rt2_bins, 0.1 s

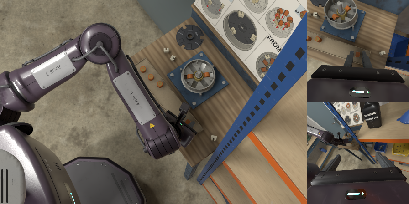R 348 -391 316, 52 69 -51, 54 -72 -43, 110. L 511 41 54, 51 21 -83, 39 -92 0, 26. Base. Camera 332 -192 1291, 9 26 -96, 89 -46 -4

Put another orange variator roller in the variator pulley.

0 128 128 128 128 128 128 0 128 128 125 128 128 127 196 128 128 128
